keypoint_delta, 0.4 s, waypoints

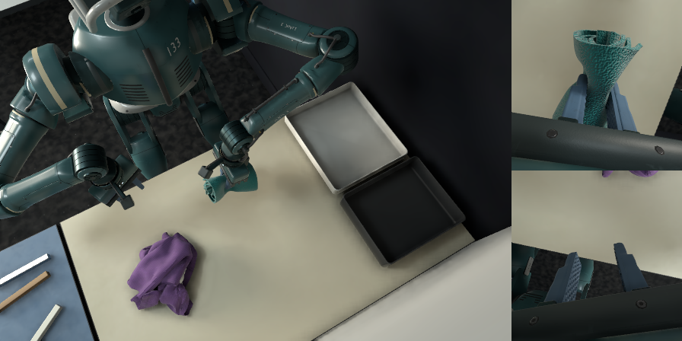R -338 889 327, 8 100 4, -61 8 -79, 41. L -103 946 383, -20 97 -11, -47 0 88, 22. Base. Camera 1807, -2 92 40, 100 2 0

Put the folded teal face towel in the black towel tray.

R500500500 L621458475516501467530501503 B500500500
